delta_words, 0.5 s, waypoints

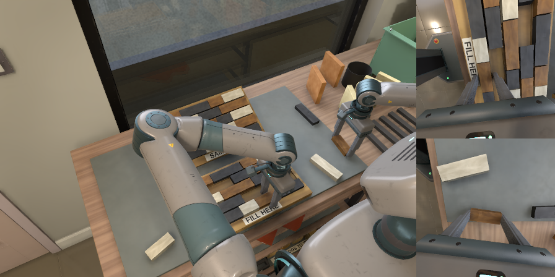R 499 926 741, 0 100 0, -31 0 95, 88. L 183 910 505, 0 100 0, -45 0 89, 46. Base. Camera 957, -2 77 64, 100 2 0

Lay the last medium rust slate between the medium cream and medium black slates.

R left 1 up 27 near 1 cw 1 close 10 L left 2 up 22 tipaway 0 B500500500
